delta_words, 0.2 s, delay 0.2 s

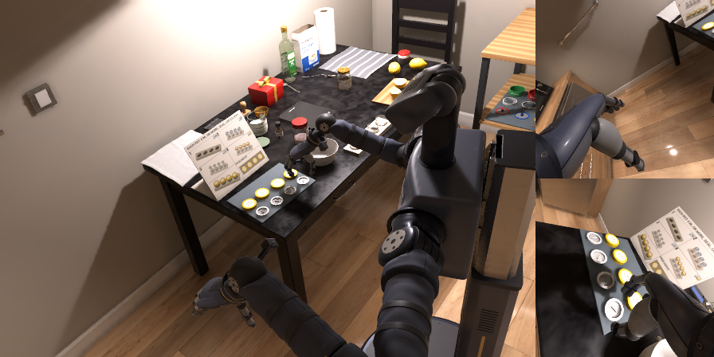R -33 1073 1383, 0 100 0, -100 0 1, 57, tips 15 11 124, 23 83 125, 6 83 125, -10 40 66, -22 39 60. L -217 846 621, 0 100 0, 85 0 -53, 96, tips 15 12 123, 21 -106 124, 4 -106 125, -13 -107 122, -28 -104 102. Base. Camera 1875, -9 61 78, 99 15 0

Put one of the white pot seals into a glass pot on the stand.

R down 6 tipaway 0 open 1t500500500i500500500m500500500r499500500l500500500 L right 0 B500500500
